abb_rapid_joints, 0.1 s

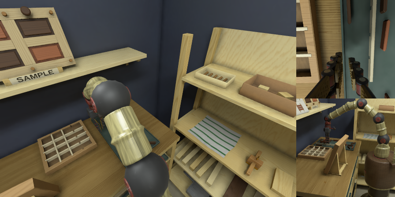R joints 27 19 24 78 0 58 -7, 595 -286 78, 0 1 -100, -34 -94 -1, 13. Torso joints 123. Base. Camera 19 111 771, 38 -71 -59, -88 -48 0
MoveAbsJ [27.1,19.0,24.1,78.5,0.4,58.5,-7.2], vmax, fine, tool0;
g_MoveTo 13.2;
Set_torso [123.2];
Set_base [0.0,0.0,0.0];

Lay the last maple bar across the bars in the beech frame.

MoveAbsJ [31.3,19.2,24.5,78.6,-0.3,57.9,-11.0], vmax, fine, tool0;
Set_base [0.1,-0.1,0.0];
